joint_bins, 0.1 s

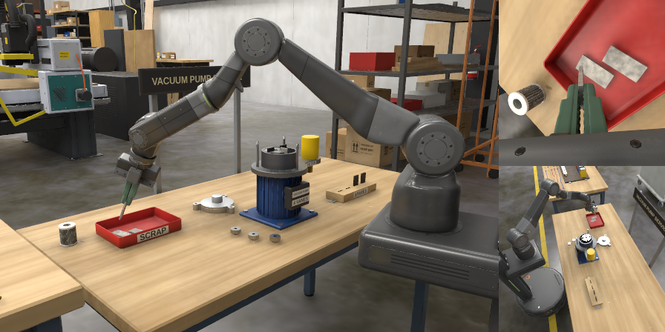R joints -20 67 52 -6 37 84, 804 185 110, 40 8 -91, -78 -49 -39, 4. Torso joints 474. Base. Camera -97 1036 514, 50 -83 -25, -86 -51 0

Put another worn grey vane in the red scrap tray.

128 128 128 128 128 129 0 128 128 128 128
